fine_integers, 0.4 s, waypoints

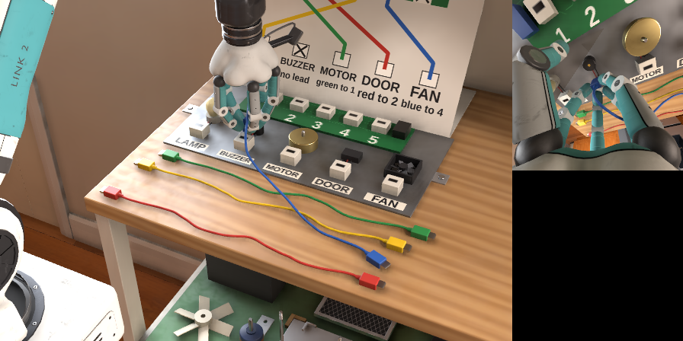R 629 -9 870, 0 0 -100, -99 -15 0, 54, tips 0 -73 147, 15 -5 150, 10 13 147, -10 13 147, -14 -6 150. Base. Camera -264 -532 1583, 68 39 -62, 47 -88 -4
62858,-928,87016,-23786,20469,1,5447,0,-7308,14683,1466,-476,15023,966,1343,14666,-962,1288,14667,-1410,-631,14957,0,0,0

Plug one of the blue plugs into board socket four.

62291,-993,86663,-23795,20475,22,5425,0,-7334,14680,1087,-487,14874,990,1380,14623,-963,1273,14668,-994,-588,14786,7,2,1
